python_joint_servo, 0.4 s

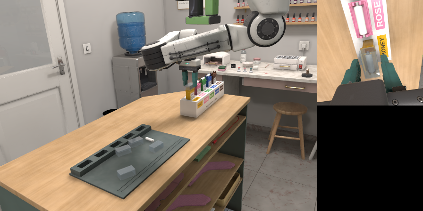R joints -44 77 88 107 -78 -96 10, 745 -78 163, 0 0 -100, -95 -31 0, 40. Torso joints 526. Base. Camera -157 830 531, 74 -58 -35, -63 -77 -6
arm.servo_j([-0.770, 1.339, 1.538, 1.864, -1.359, -1.670, 0.179])
arm.gripper.move(0.040)
torso.move(0.526)
base.move(0.000, 0.000, 0.000)

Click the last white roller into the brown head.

arm.servo_j([-0.805, 1.360, 1.507, 1.891, -1.390, -1.699, 0.156])
